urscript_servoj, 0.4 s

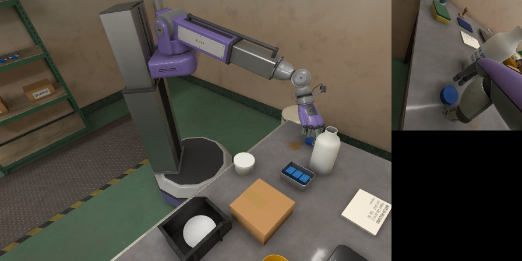R joints 33 74 170 -34 -51 62, 615 -446 31, 1 -1 -100, 20 -98 1, 53, tips 15 13 122, 23 82 123, 6 81 123, -9 31 78, -18 32 70. Torso joints 689. Camera 304 -1141 650, -16 77 -62, 99 9 -14
servoj([0.5715, 1.2931, 0.170, -0.5929, -0.8892, 1.0859])
rq_move(109)
set_thumb([0.015, 0.013, 0.122])
set_index([0.023, 0.082, 0.123])
set_middle([0.006, 0.081, 0.123])
set_ring([-0.009, 0.031, 0.078])
set_little([-0.018, 0.032, 0.070])
set_torso([0.689])

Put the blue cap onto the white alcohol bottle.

servoj([0.5724, 1.2794, 0.175, -0.5911, -0.8863, 1.0855])
set_thumb([0.015, 0.014, 0.121])
set_index([0.024, 0.083, 0.123])
set_ring([-0.008, 0.031, 0.078])
set_little([-0.018, 0.033, 0.071])
